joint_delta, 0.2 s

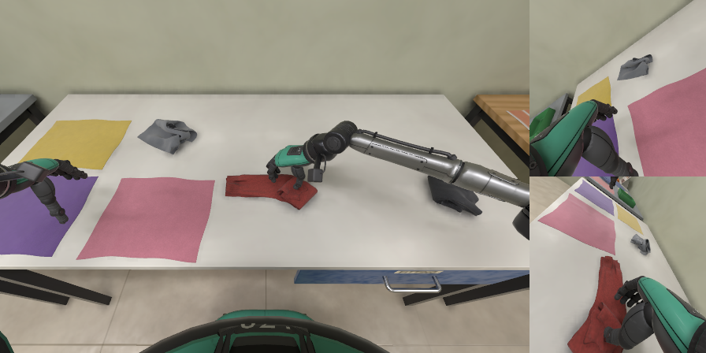R joints 62 42 -80 95 76 -45 -17, 479 -58 851, -1 0 -100, 43 90 -1, 51, tips 15 14 124, 21 80 125, 4 80 125, -13 81 121, -28 83 110. L joints -29 48 35 126 47 -69 18, 376 438 938, 0 -1 -100, -98 -18 0, 96, tips 15 12 123, 21 -106 124, 4 -106 125, -12 -107 122, -28 -105 102. Torso joints 310. Base. Head 0 49. Camera 105 0 1358, 61 0 -79, 0 -100 0

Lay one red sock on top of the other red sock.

R519507502536456484598510t500495500i500505500m500505500r500505500l501504500 L500500499499499501500500t500500501i500500500m500500500r500500500
